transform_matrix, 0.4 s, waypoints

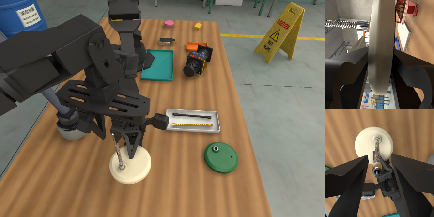R 260 -145 263, -3 -4 -100, -100 4 3, 28. L 273 -105 105, 33 -94 6, 0 -6 -100, 17. Camera 408 -330 585, -15 65 -75, 97 24 1
right matrix: -0.040 -0.999 -0.031 0.260 -0.998 0.041 -0.045 -0.145 0.046 0.030 -0.998 0.263; gripper: 0.028
left matrix: -0.942 0.000 0.335 0.273 -0.334 -0.064 -0.940 -0.105 0.021 -0.998 0.060 0.105; gripper: 0.017

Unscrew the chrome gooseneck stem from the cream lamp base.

right matrix: -0.804 -0.595 -0.028 0.260 -0.593 0.804 -0.040 -0.145 0.047 -0.016 -0.999 0.264; gripper: 0.027
left matrix: -0.943 -0.006 0.332 0.273 -0.331 -0.060 -0.942 -0.105 0.025 -0.998 0.055 0.105; gripper: 0.012
